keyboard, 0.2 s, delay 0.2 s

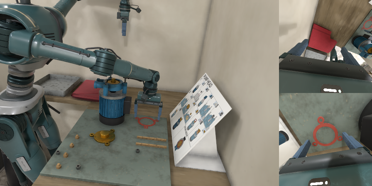R 81 507 950, 0 100 -1, -99 0 12, 106. L -83 156 1340, 0 100 0, 10 0 -100, 110. Base. Camera 553, 3 38 93, 100 -8 0

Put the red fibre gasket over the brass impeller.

R> f4
